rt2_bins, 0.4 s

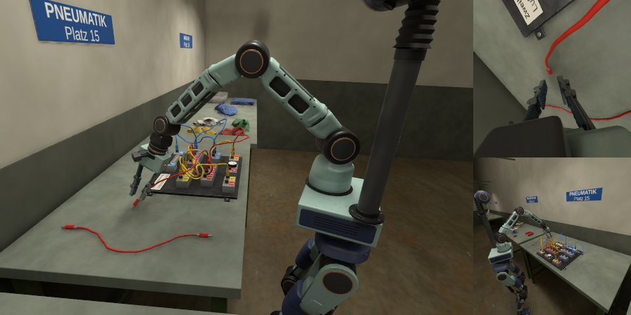R 660 201 952, 37 19 -91, -91 -10 -40, 28. Base. Camera 22 830 1445, 35 -86 -38, -92 -40 4

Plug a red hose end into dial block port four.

0 138 129 109 128 127 124 203 128 128 128
